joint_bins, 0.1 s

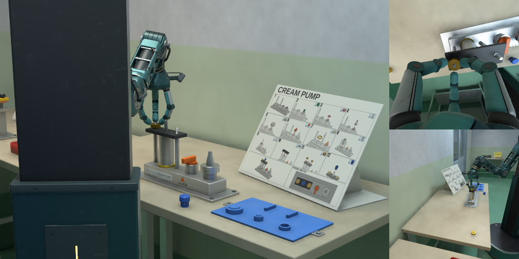R joints 19 25 98 12 -85 164, 541 -136 1027, 0 0 -100, -100 0 0, 28, tips 0 -24 151, 19 11 151, -19 11 151. Torso joints 802. Base. Camera -1263 -174 1397, 98 -4 -22, -4 -100 0

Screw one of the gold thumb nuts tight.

128 130 129 128 125 129 77 128 128 128 129 129 129 127 129 129 128 128 128 128
